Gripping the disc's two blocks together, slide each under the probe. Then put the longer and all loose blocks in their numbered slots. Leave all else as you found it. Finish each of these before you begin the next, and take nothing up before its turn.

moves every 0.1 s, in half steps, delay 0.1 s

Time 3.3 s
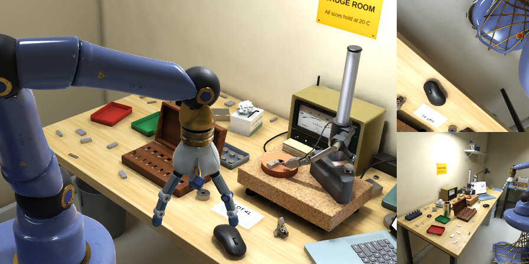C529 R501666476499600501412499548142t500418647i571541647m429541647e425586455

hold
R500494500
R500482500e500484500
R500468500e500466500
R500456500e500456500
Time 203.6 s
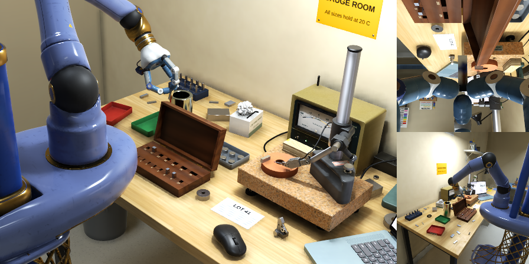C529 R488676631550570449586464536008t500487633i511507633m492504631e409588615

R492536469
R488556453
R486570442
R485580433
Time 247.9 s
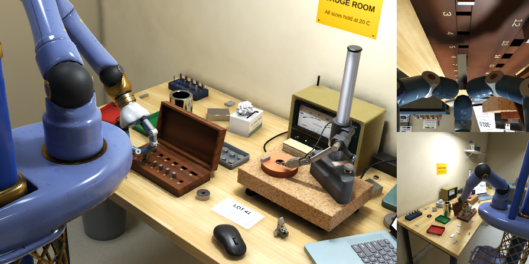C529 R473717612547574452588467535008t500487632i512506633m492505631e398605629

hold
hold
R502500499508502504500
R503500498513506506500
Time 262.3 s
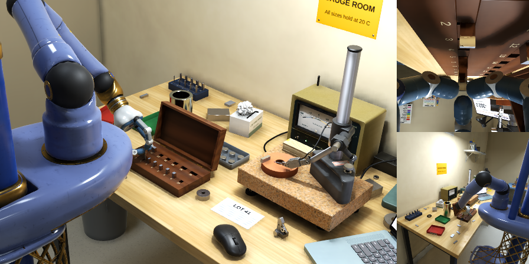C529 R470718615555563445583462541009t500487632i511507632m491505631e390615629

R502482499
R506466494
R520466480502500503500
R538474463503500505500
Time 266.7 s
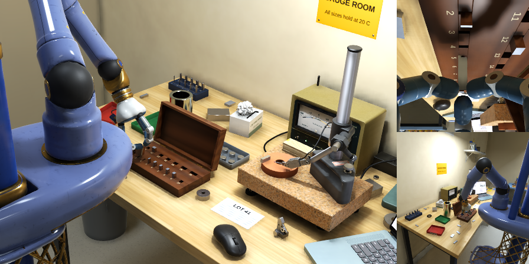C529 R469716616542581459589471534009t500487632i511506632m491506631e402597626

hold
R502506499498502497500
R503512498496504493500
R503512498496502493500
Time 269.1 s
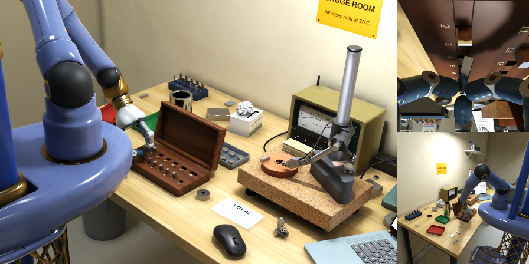C529 R470720615546576454588468535008t500486634i510506631m491506631e398605629

hold
hold
hold
R500498500
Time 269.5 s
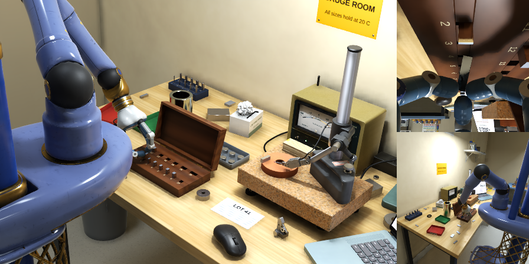C529 R470720614546576454588468535008t500486634i510506632m491506631e399605630

R500494500499500498500
R496492505494498492500
R491494508491496487500
R493498507494498487500
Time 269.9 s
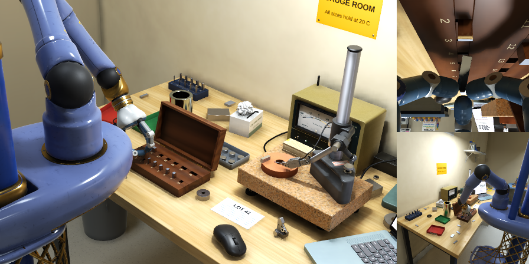C529 R470719615548574453587466536008t500487634i510506632m491506631e396606629

R498504501t500503497i500497499
R504506495
R507506493
R506504494
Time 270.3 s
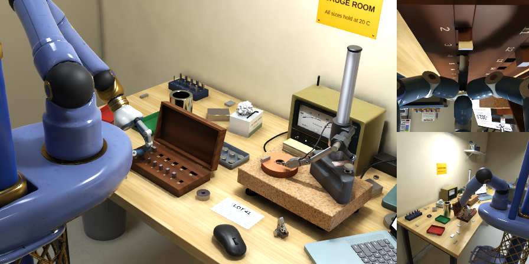C529 R470719615553570451585462537008t500487633i511507632m491506631e392610629

R504502495
hold
R502500499
hold
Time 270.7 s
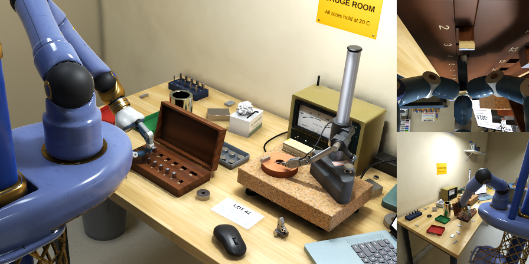C529 R470720614553570451585462537009t500487632i512506633m491506631e393611629

hold
R500496500
R499494503
hold
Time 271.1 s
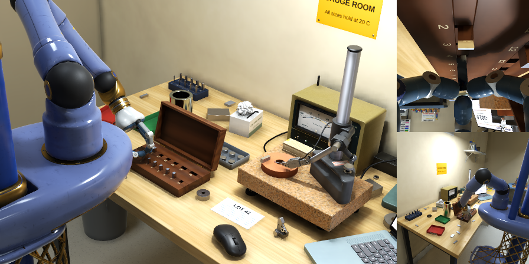C529 R471720614553570451585462537009t500487632i512506633m491506631e393611629

hold
Rt500502499i497498498
hold
hold
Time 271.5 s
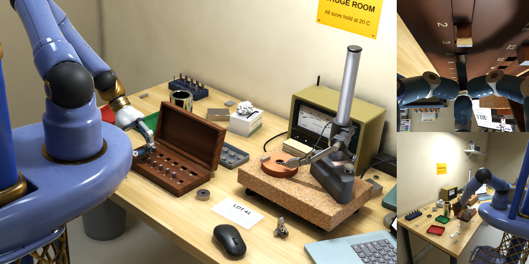C529 R471719615553570451585462537009t500487632i512506633m491506631e393610629

R502498499
R500496500
R497498502501502494500
R492498506504504488500
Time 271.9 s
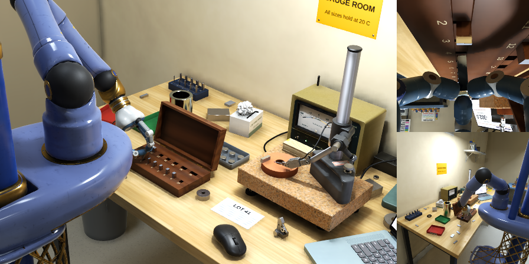C529 R471719615553570451585462537009t500488632i512507633m491506631e393610629

R489498505506506484500
R491498504504506485500
R495500503503504491500t500501500i496497497
hold
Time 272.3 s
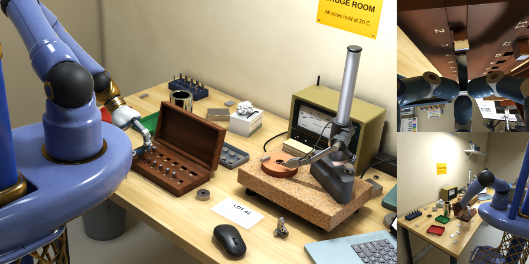C529 R469718616557566451582453533009t500488632i512507633m491506631e386614627

hold
hold
R497482502499500503500t500502498i499498498
R491468504503500505500
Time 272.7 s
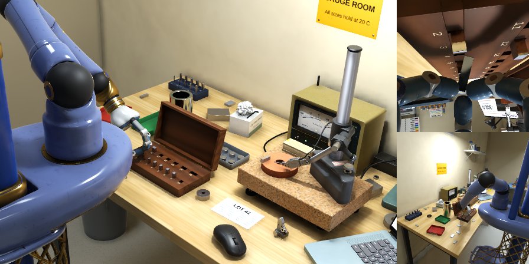C529 R469718616558565451581451532008t500487633i510507632m491506631e385615627

R473468510511500512500
R456474517517498522500
R440480525524498532500
R427484531529498541500
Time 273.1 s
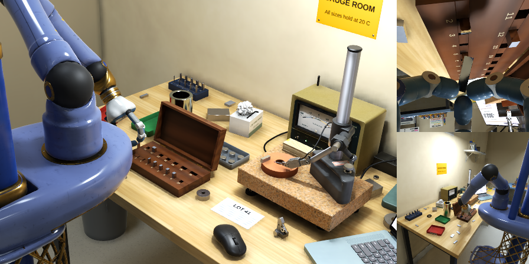C529 R463713618552574457586457529008t500487633i510507631m491506631e388602622

R426490533532496544500
R423502532534496544500
R423524532534498544500t500503498i499497500
R423544532532498541500
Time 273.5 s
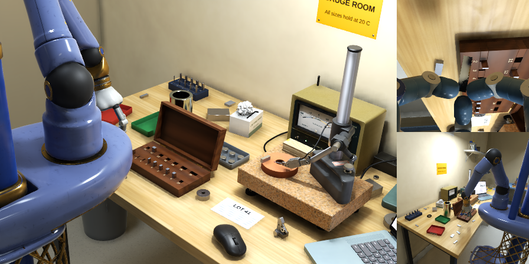C529 R446712626527594478595479524008t500487633i510507631m491506631e402582613

R435550529525498534500
R451548520519498526500
R470538513513498516500
R484526506507500510500
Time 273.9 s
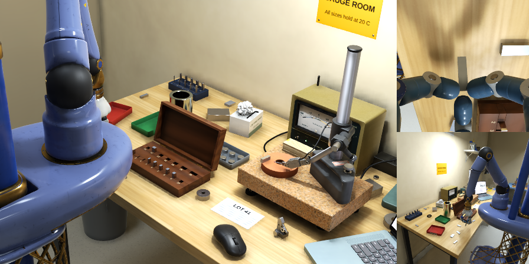C529 R431722632504600496597497524008t500488632i512507633m491506631e420581617

R491520501
R498518501502500503500
R500518500
R499518498
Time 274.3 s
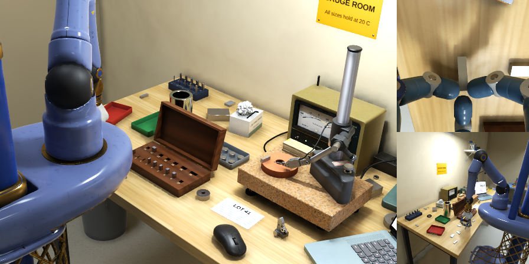C529 R429727633501600499597500525008t500488632i512507633m491506631e427584621

R500518500
R500518500
R500516500
R500516500
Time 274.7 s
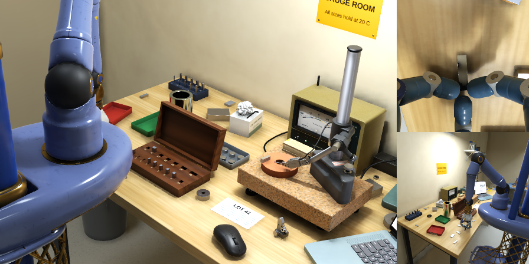C529 R429731633500600499597500525008t500488632i512507633m491506631e429588625

Rt500501499i497497497
hold
Rt500501500i498500499m501499500
Rt500500502i500501502m500500502
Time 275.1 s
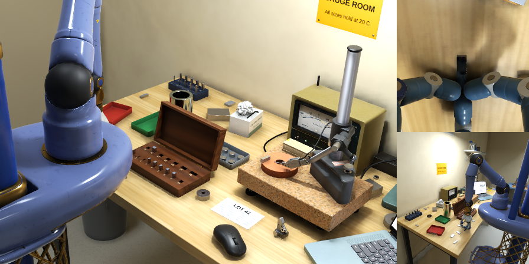C529 R429733633500600499597500525005t500489631i509504631m491505631e430589626

Rt500500501i500501501m500500501
R502502499t500501501i500500501m500500501
R501504497t500501499i499499499m501499499
R502504499t500501500i500500501m501500500
R502504499i499500500m501499500
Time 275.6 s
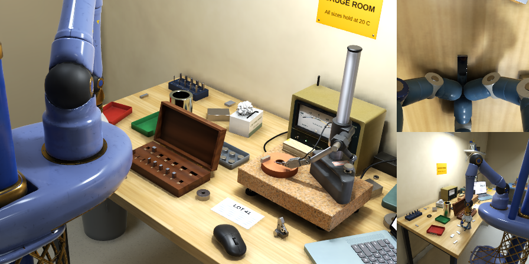C529 R429733633500600499597500525004t500490632i509505632m491505632e431590627

Ri499500500
hold
hold
R500482500
R498462501t500496501i503502501m497502500
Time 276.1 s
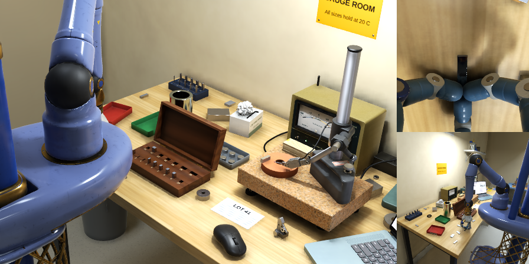C529 R429733633500600499597500525002t500491632i508505632m492504632e431590627

R494448506t500493501i506503501m494504501
R489442512500502500500t500493501i507504501m493504501
R484444515t500495500
R484456515500502500500
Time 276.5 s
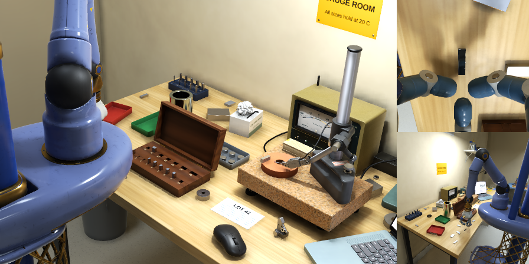C529 R428722635500600500597500524016t500484633i513508633m486508633e425581619

R491488511
R498516504
R500518500
hold
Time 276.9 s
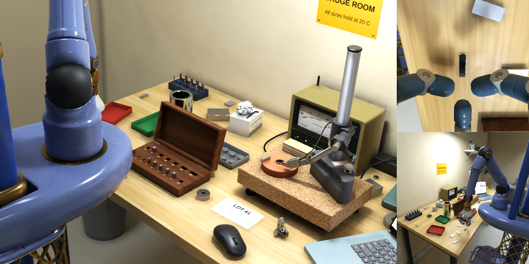C529 R426721636500600500597500523019t500482633i515509633m485509633e421579616

hold
hold
R506518494500502500500
R511534488500504500500
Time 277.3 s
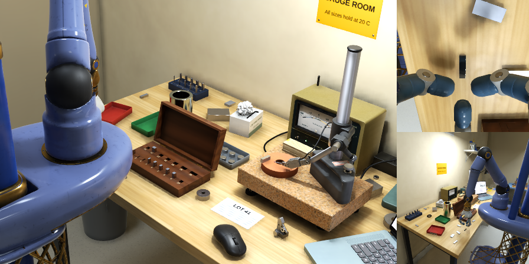C529 R426721636500600500597500523019t500482633i515509633m485509633e421580617

R513544484500504500500
R515546483500504500500
R510538486500504500500
R504526492
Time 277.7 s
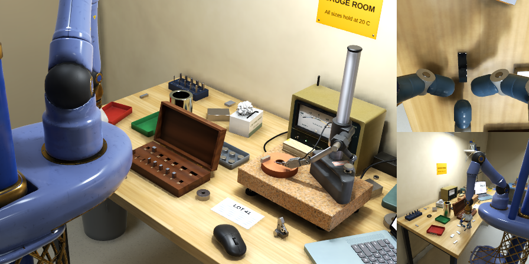C529 R429731633500600499598500520019t500482633i515509633m485509633e428587624

R502520496
R502518499
R500512500
hold
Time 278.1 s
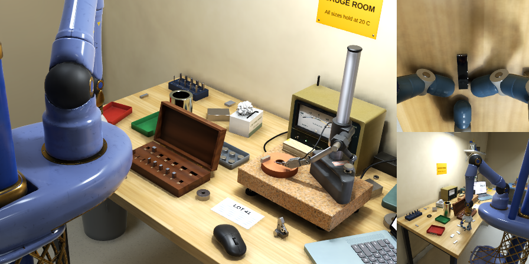C529 R429735632500600500598500520019t500482632i515509632m485508632e432591627

hold
R499504503500502500500t500505501i496498501m504498501
R501502504
hold
Rt500504500i496497500m504498500
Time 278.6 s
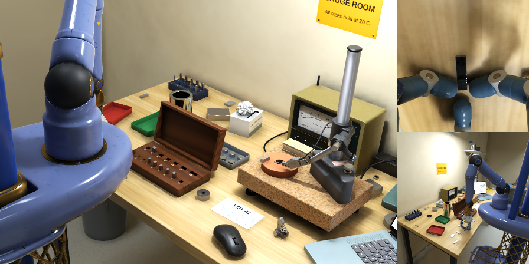C529 R429734633500600500598500519013t500486632i512508632m487507632e432591627

Rt500500499i499499499m502499499
Rt500500499
hold
hold
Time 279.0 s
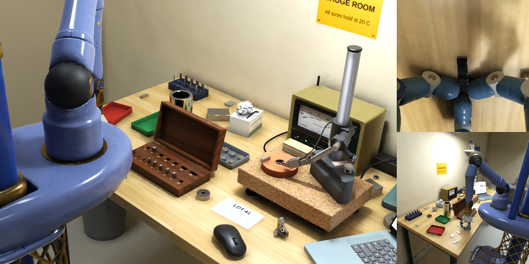C529 R429735633500600500598500519009t500487632i511507632m490505632e432591627

hold
R497498499
R496492501m499501500
R497488502i500499500
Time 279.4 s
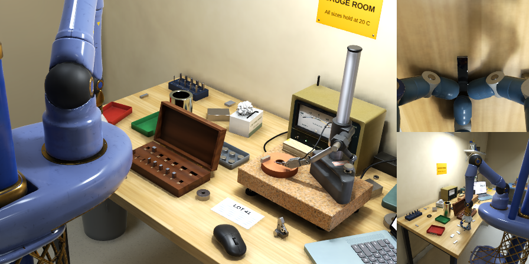C529 R429734633500600500598500519009t500487632i511507632m490505631e431591627

R497488502
R495488503
R496490505
R498494504t500500501m500500501
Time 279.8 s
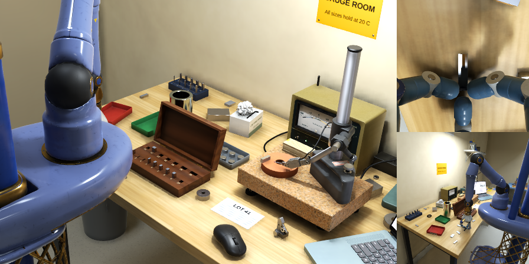C529 R428732633500600500598500519010t500487632i512507632m490506631e429589626

hold
hold
Ri499500500
hold
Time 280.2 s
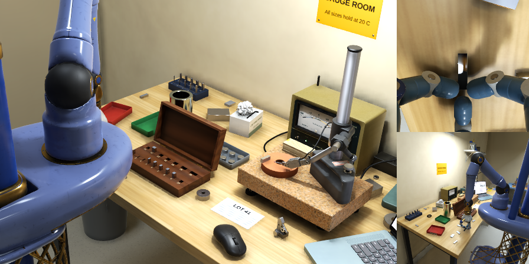C529 R428731634500600500598500519010t500487633i512507632m489506632e428588625

Rt500501499
Ri499499500
hold
hold
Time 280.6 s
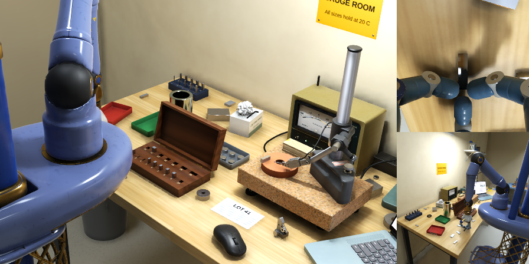C529 R428731634500600500598500519010t500487632i511507632m489506632e428588625

R505478497499498498500t500502499i498498498m502499498
R514454493497498495500i497498498
R527432487491498489500m502499499
R542418484485498484500
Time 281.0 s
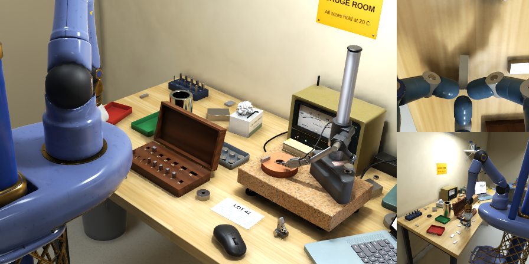C529 R430725633503600498598498520008t500487632i510507632m491505631e425584621

R557414477478498478500
R571422470472496473500
R583450466466496467500
R593480462461496463500
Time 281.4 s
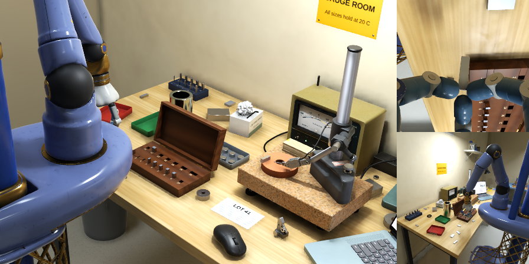C529 R443708627518597482596487523007t500487632i510507632m492505631e409576609

R594502461461496463500
R589514465466496467500
R574522470475496476500i499496498
R552524477483496482500
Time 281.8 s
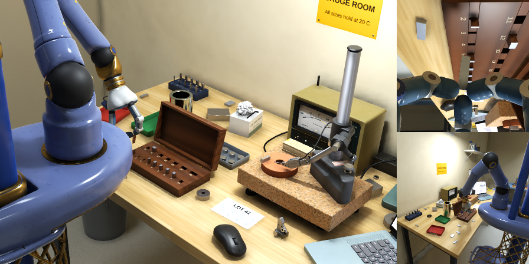C529 R463708618539583460591472531007t500487632i510507632m492505631e399588618

R529528486491498489500
R513532494
R506532498499500498500
R502528499
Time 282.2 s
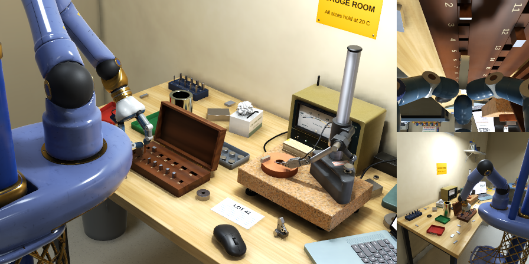C529 R469714616545578455589469534008t500487633i510507632m492505631e398599625

R500516500
hold
R500500500
hold
hold
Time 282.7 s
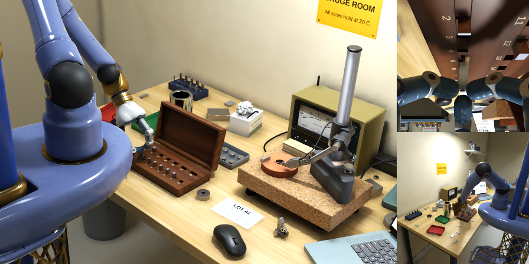C529 R469717616545578455589468534008t500487633i510507632m492505631e398603628

R502500499503498508500
R502500499504496517500
R504500499504496521500
R504502499506496520500
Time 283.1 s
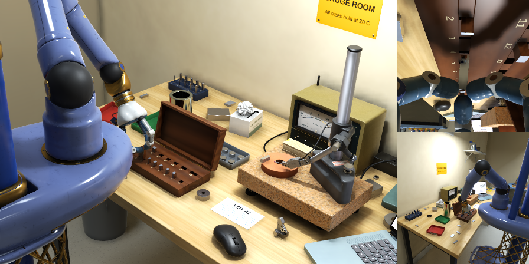C529 R469718616539582458590475535008t500487633i510507632m492505631e402599628

R502504499503498512500
hold
R498502501501500502500
hold
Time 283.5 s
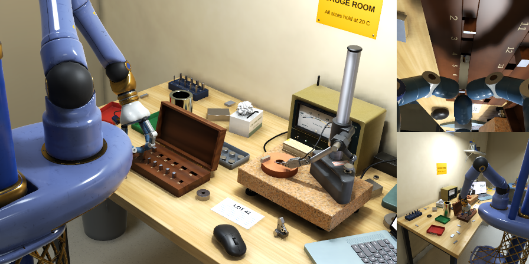C529 R469718616534585460591481536008t500487633i510507632m492505631e410595628

hold
hold
R502500499501502502500
R503500498501502504500
R505502497
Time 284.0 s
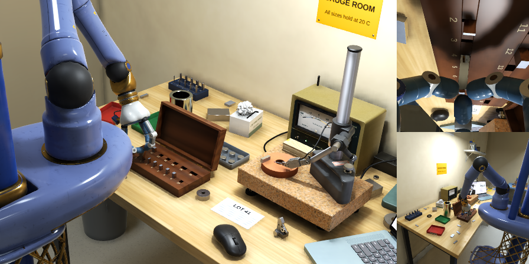C529 R469719616533586460592481535008t500487633i510507632m492505631e411595628

R505504497
R502504496
R502502496
hold
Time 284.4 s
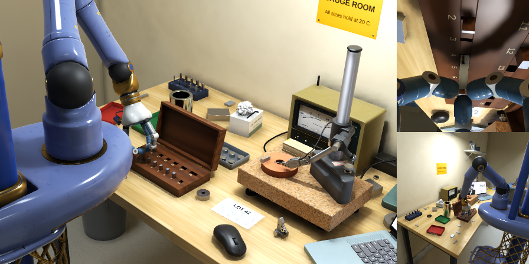C529 R470719615531586460592482535008t500487633i510507632m492505631e413595628

hold
hold
hold
R502500499
hold
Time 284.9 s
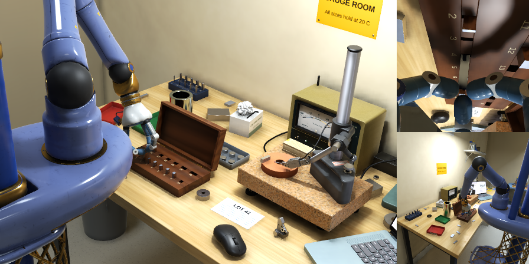C529 R470719615531586460592482535008t500487633i510507632m492505631e413595628

R498502501
R494502506
R489502509
R491502508496500493500
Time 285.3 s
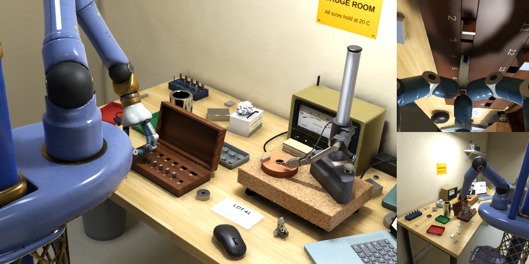C529 R470720615531586460592482535008t500487633i510507632m492505631e413595628

R494502506489500488500t500502499i498499499
R496502505485500484500
R496504505482500483500t500499501i501502502m499500501
R495506503482500483500t500501500i499500500m501499500
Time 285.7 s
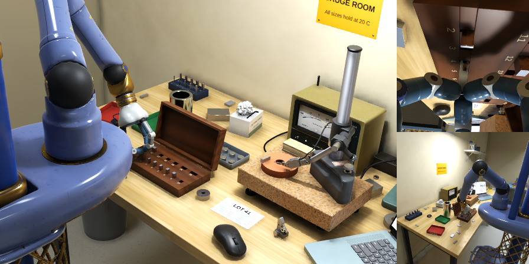C529 R469720616538581454591478536004t500489631i508504630m492505631e405601630

R496508505485500484500
R497506502491500489500t500499500i501500500m499500500
Rt500496501i504502501m496502501
Rt500494501i506503502m494504502
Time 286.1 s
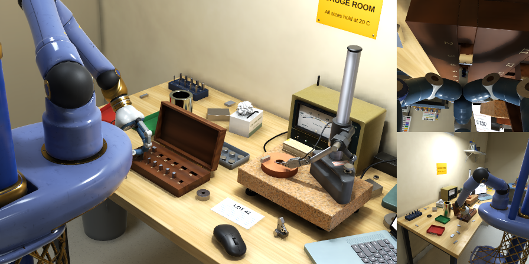C529 R468721617546571446588473539004t500490632i508505631m492505631e397611631

Ri505503501m495503501
hold
hold
hold
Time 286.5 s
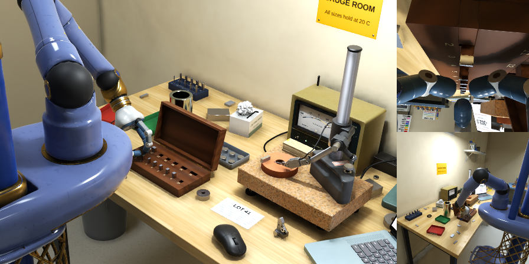C529 R468721617546570446588472539016t500484633i514508632m486508633e397611631

hold
hold
R498480504
R498458511498498501500t500497500i502501500m498501500
R506444520498492511500
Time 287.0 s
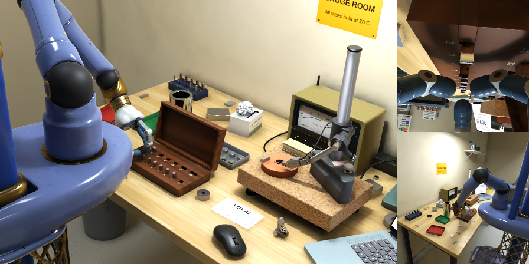C529 R468720617546571446588473539017t500484633i514508632m486508633e397610631

R517438532498484523500t500498500
R532424544496472534500
R544412555497462543500
R551412562498454547500
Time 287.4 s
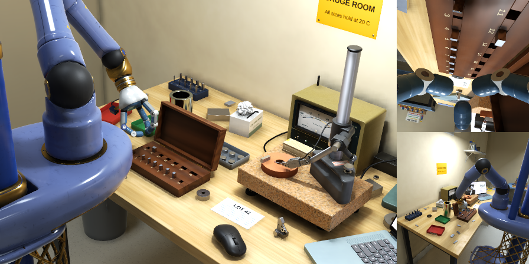C529 R471706624541577450586487550022t500481633i516509632m484509633e405594626

R554416567499448549500
R556434571500442548500
R559454574503436548500
R558476572507434543500
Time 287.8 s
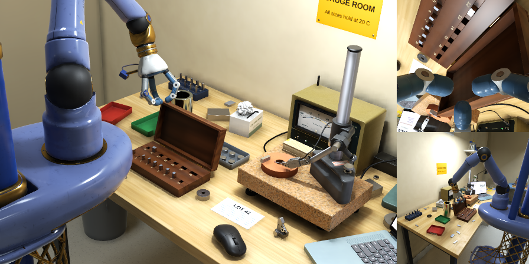C529 R482689639527589463560515579022t500481633i516509632m484509633e426579616

R558490572509430539500
R558500572512430536500
R561508577515428533500
R563520581516426528500
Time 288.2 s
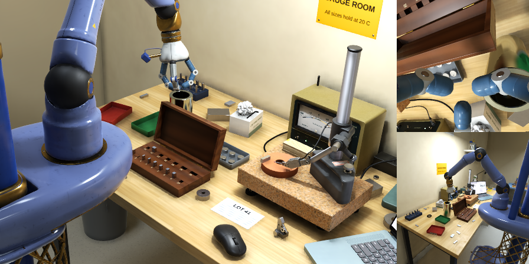C529 R494686655514597478507521598022t500481633i516509632m484509633e445580615

R564530585518426524500
R561538582517434518500
R554540570515446512500
R538532554512460507500
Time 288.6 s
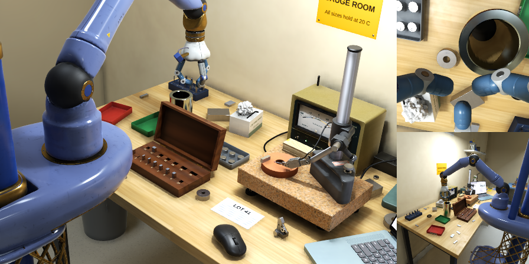C529 R507691673503600493454508588022t500481633i516509632m484509633e463592619

R524524537508474504500
R512514518507486503500
hold
hold
